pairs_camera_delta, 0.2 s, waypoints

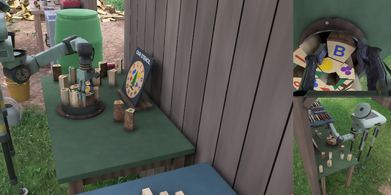R -317 -18 1480, -4 90 44, -51 35 -78, 64. Base. Camera 775, 4 -90 -44

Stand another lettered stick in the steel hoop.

position x=+0 y=-3 z=-1 grip=+6 | base forward=+0 left=+0 turn_left=+0.0
